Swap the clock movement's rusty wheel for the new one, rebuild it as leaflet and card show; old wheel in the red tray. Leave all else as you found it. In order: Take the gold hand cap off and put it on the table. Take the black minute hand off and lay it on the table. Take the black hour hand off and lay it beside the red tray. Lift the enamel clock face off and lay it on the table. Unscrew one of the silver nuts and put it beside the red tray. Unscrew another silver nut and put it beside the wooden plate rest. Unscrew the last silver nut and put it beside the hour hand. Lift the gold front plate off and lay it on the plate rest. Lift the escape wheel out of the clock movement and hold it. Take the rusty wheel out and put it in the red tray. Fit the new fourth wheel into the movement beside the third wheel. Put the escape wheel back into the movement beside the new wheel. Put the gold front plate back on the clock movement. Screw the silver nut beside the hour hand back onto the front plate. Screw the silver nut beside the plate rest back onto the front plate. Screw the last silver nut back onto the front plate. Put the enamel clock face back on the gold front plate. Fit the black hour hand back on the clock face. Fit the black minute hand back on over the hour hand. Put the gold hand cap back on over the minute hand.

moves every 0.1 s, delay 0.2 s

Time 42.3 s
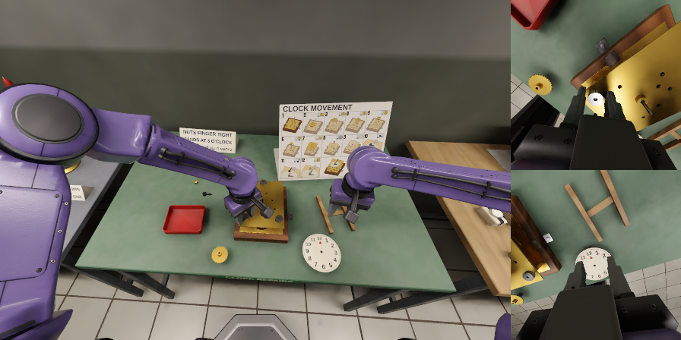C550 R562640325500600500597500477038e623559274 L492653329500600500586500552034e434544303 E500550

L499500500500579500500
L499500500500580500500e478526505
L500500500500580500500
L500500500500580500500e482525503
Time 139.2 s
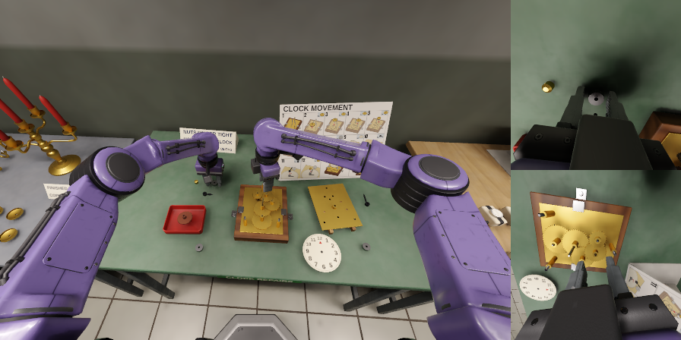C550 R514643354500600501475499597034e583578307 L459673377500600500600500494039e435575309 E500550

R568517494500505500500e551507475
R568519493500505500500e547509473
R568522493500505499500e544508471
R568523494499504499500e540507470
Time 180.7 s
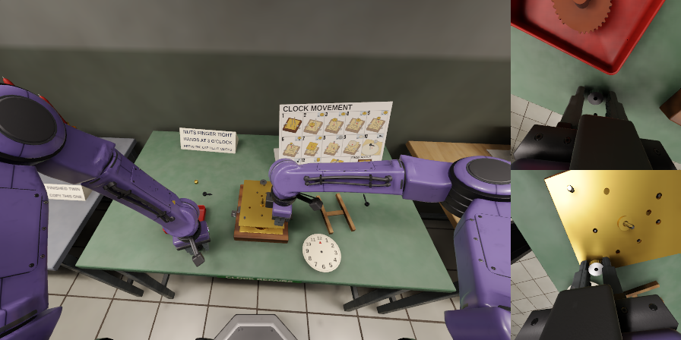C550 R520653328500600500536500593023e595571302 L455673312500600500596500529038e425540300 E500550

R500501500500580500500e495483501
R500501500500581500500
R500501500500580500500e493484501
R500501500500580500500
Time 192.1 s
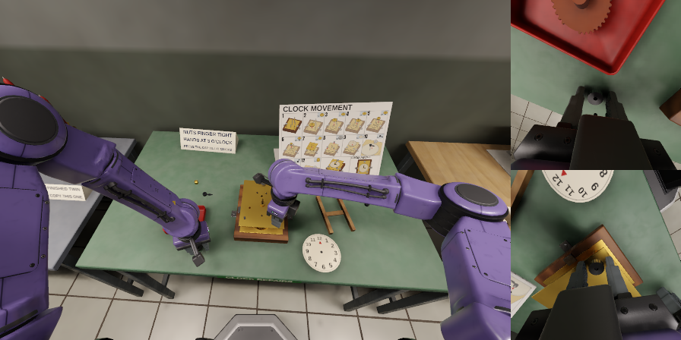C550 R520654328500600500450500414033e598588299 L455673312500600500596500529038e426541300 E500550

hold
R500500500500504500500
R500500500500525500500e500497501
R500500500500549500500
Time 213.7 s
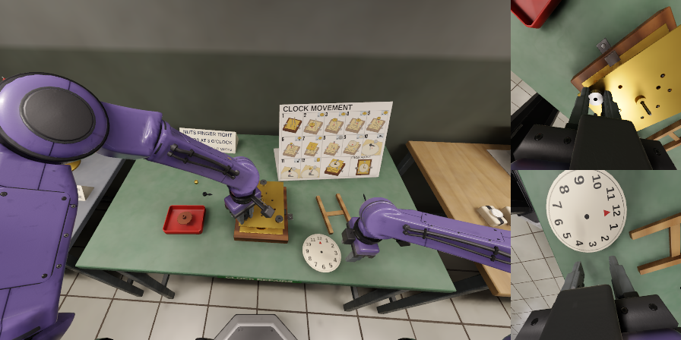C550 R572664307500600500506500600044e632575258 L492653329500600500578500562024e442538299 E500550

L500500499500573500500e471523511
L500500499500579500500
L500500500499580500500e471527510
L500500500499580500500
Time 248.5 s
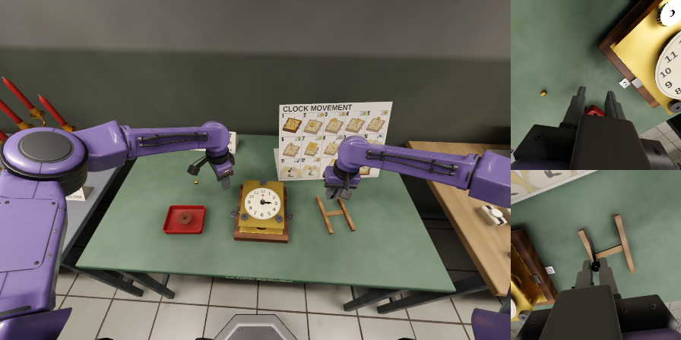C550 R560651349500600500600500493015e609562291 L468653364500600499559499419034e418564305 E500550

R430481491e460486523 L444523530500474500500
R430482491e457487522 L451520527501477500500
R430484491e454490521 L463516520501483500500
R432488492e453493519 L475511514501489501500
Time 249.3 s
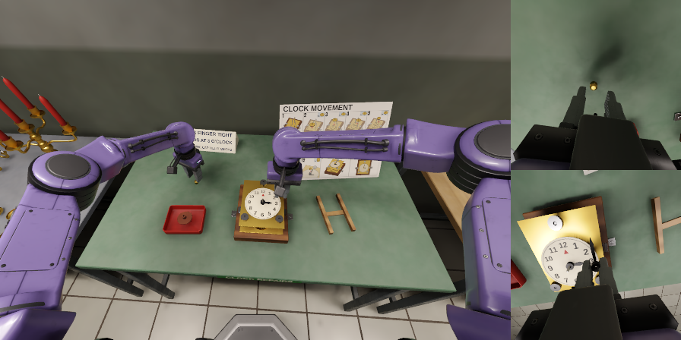C550 R516642343500600500600500494015e582556304 L440664379500600500588500452034e417575306 E500550

R485504498
hold
hold
hold
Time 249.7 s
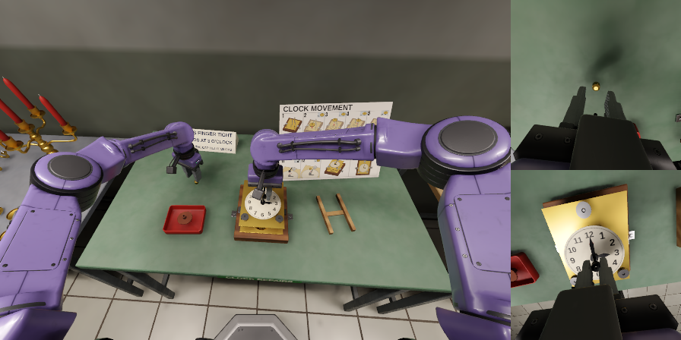C550 R507643342500600500600500493015e576557306 L440664379500600500588500453034e417575306 E500550

hold
R500503500 L500505500
R500506500 L500510500
R500510500 L500518500
R500513500 L501523500
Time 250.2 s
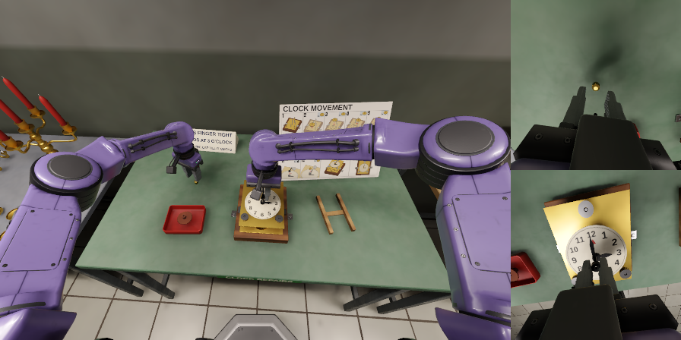C550 R507643342500600500600500494015e576557306 L440665379500600500588500453034e418576306 E500550

R500514500 L501521500
R500513500 L500516500
R500509500 L500509500
hold
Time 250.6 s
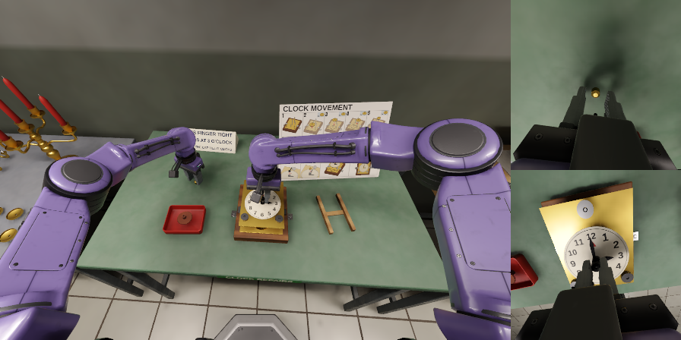C550 R507647342500600500600500494015e575559307 L440671379500600500588500453034e420580306 E500550

hold
hold
hold
hold
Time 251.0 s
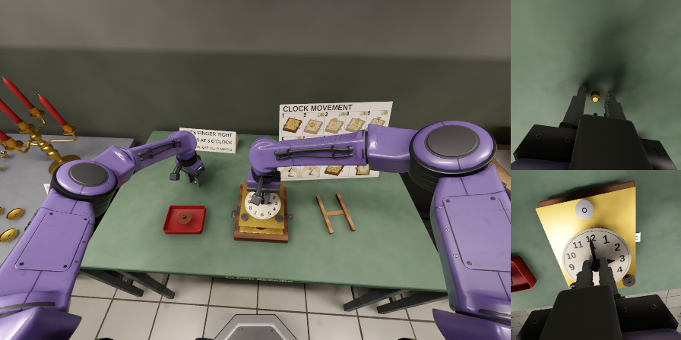C550 R507649342500600500600500494015e575559307 L440673379500600500588500453034e420581307 E500550

R500500499500500500535 L500500501500500500466
hold
hold
hold
R500496500 L500496499
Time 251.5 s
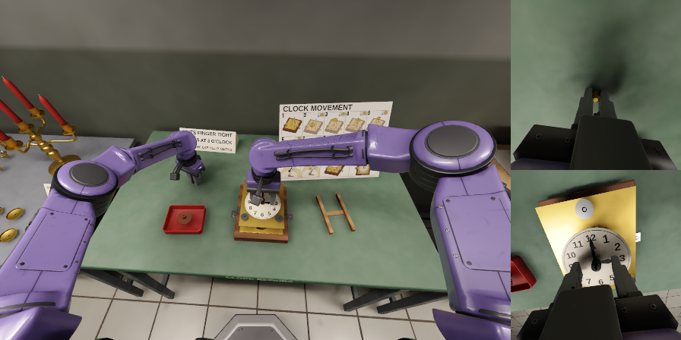C550 R507649342500600500600500494050e575559307 L440673379500600500588500453014e421581306 E500550

R500489500 L500490499
R502480500e505491497 L503481498
R506472500e510487495 L511474494
R517473499e518487493 L523471487
R533481498e531489489 L536471479
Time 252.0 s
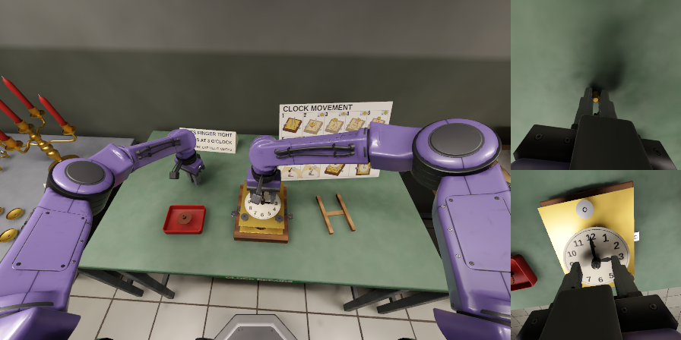C550 R507645342500600500600500494050e576557306 L441670379500600500588500453014e419577306 E500550

R549491496e542493485 L547473473
R561497496e550498481 L554473470
R568500496e554500476 L556473468
R571501495e554502472 L556473468
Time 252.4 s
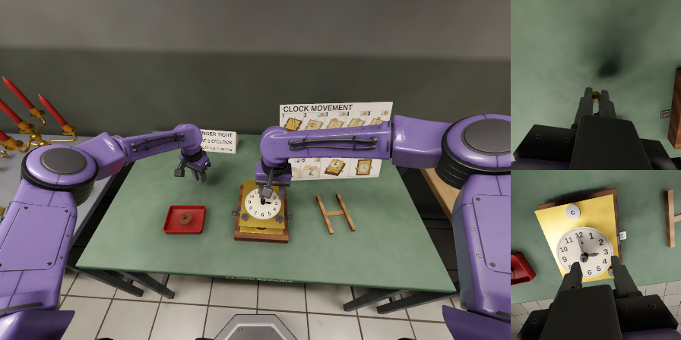C550 R518639342500600500600500493050e588554302 L452661373500600500588500453014e418567306 E500550

R571502495e552505469 L556474467
R571502495e550507466 L556474468
R567502495e544508466 L556475468e521479500
R561501496e538508468 L557476468e524480499
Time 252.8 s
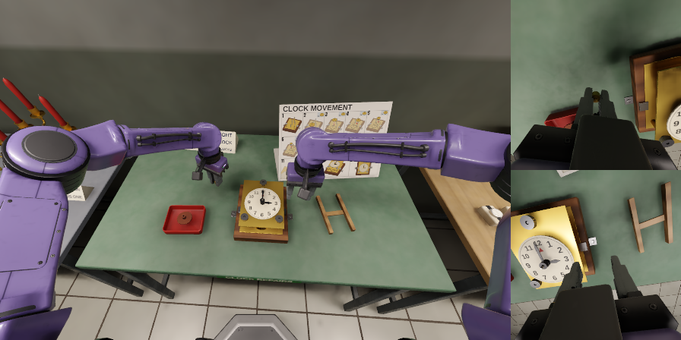C550 R540639340499600501600501494050e606555292 L470652363500600500588500453014e423558305 E500550

R549502496e528508474 L558478467e527482499
R535501497 L558480467e531483499
R522501498 L554486469e532487499
L548492472e530492499
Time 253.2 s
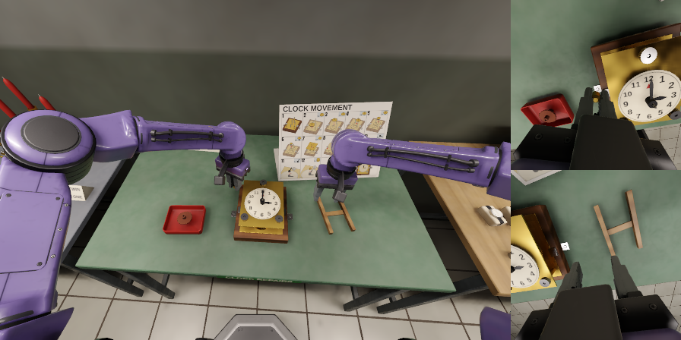C550 R558640339499600500600501494050e616558283 L488645353500600500588500453014e431552305 E500550

L538499478e526496499
L527502485e519500500
L517503491e512501500
Le506502501
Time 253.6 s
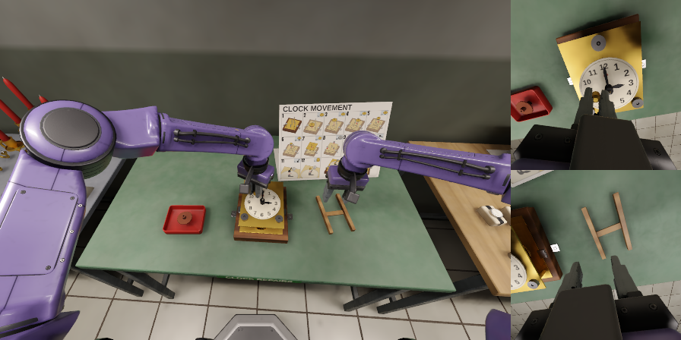C550 R563640339500600500600500494050e618558281 L503642344500600500588500453014e440549305 E500550

hold
L501500499
R500500500
hold
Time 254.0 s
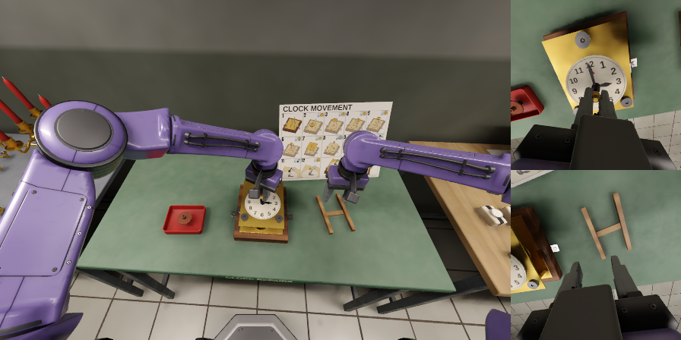C550 R563640339500600500600500494050e618558281 L507643342500600500588500453014e442550305 E500550

L500501500
L499503500
L499507500
L499510500
L500512500
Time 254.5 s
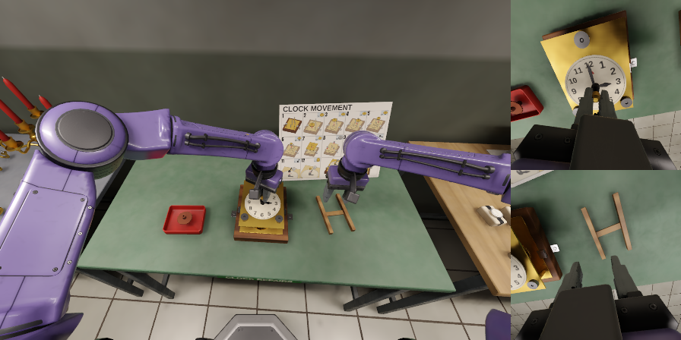C550 R563640339500600500600500494050e618558281 L507644342500600500588500453014e442550305 E500550

L500513499
L500512499
L500509499
hold
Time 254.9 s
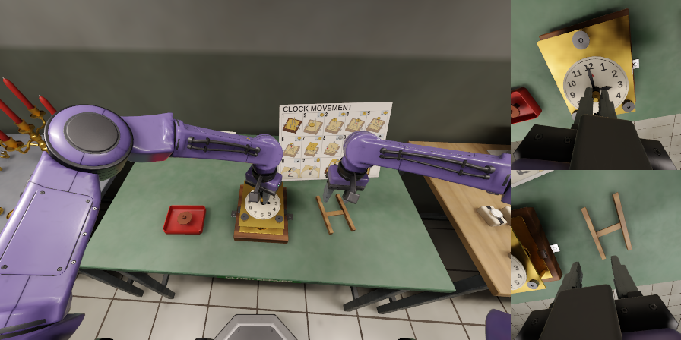C550 R563640339500600500600500494050e618558282 L507647343500600500588500453014e442552306 E500550

L500505499
L500501499
L500499499
L500498499
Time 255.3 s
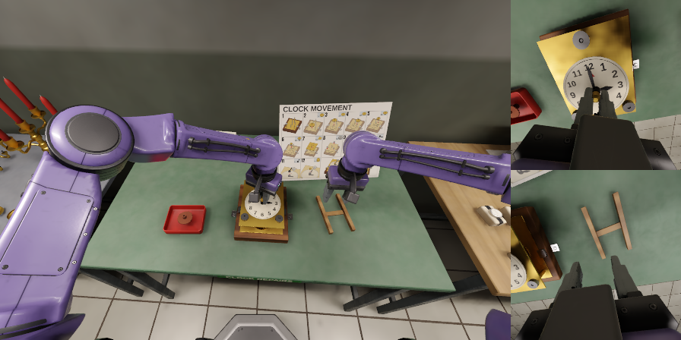C550 R563641339500600500600500494050e618558282 L507647343500600500588500453014e443552306 E500550

L500497499
hold
hold
L500497499500500500536
hold
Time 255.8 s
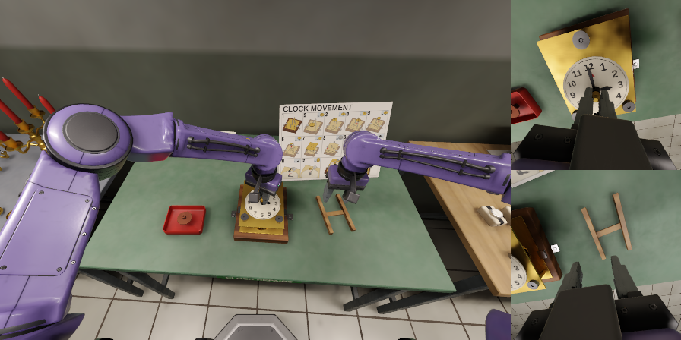C550 R563640339500600500600500494050e618558281 L507647342500600500588500453014e442551305 E500550

hold
hold
L500500501
L500493501
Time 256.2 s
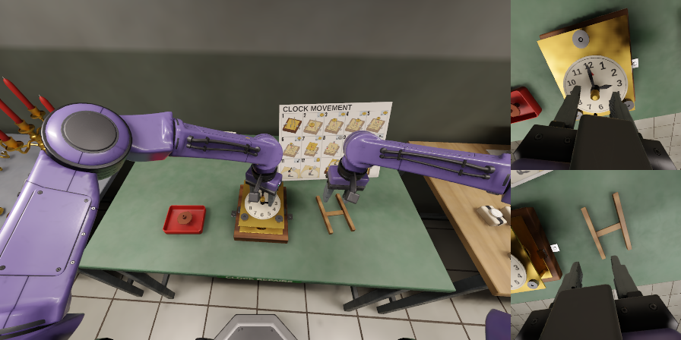C550 R563640339500600500600500494050e618558282 L507646342500600500588500453050e442551306 E500550

L499486500e495495498
L495478500e490490496
L487476500e484487495
L472481502e474486494
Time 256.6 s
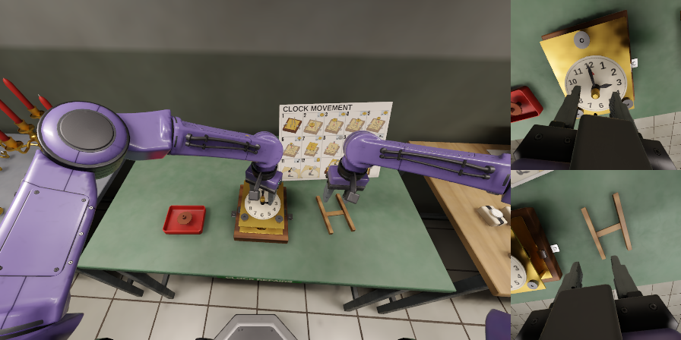C550 R563640339500600500600500494050e618558281 L506642342500600500588500453050e441549305 E500550

L456491502e464489494
L443498503e454493492
L435502503e449496490
L431503504e448498487
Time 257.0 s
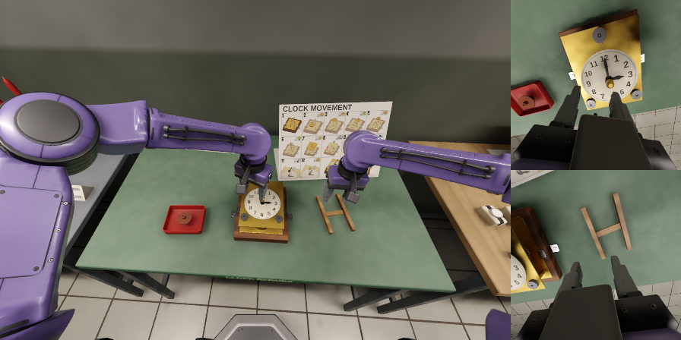C550 R563640339500600500600500494050e618558281 L495638343500600500588500453050e431545303 E500550

L430504504e448501485
L431504504e450502482
L432504503e453504481
L438504503e458504480
